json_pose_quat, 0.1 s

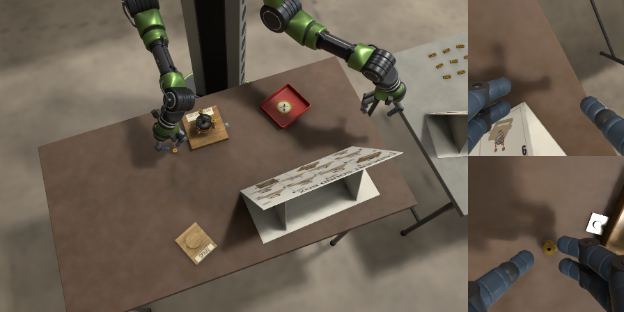R 515 33 53, 0 0 -100, -82 57 0, 21, tips 0 -20 146, 12 19 147, -12 19 147. L 245 692 145, 0 0 -100, -1 100 0, 64, tips 0 41 145, 12 -40 147, -12 -41 147. Base. Camera 1036 419 1341, -38 -12 -92, -27 96 -1
{"right": {"position": [0.515, 0.033, 0.053], "rotation": [0.001, -0.463, 0.886, 0.000], "gripper": 0.021, "thumb": [0.000, -0.020, 0.146], "index": [0.012, 0.019, 0.147], "middle": [-0.012, 0.019, 0.147]}, "left": {"position": [0.245, 0.692, 0.145], "rotation": [0.000, 0.004, -1.000, 0.002], "gripper": 0.064, "thumb": [0.000, 0.041, 0.145], "index": [0.012, -0.040, 0.147], "middle": [-0.012, -0.041, 0.147]}, "base": [0.000, 0.000, 0.000]}

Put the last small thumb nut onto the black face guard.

{"right": {"position": [0.518, 0.036, 0.041], "thumb": [0.000, -0.019, 0.145], "middle": [-0.012, 0.020, 0.147]}, "left": {"middle": [-0.012, -0.040, 0.147]}}
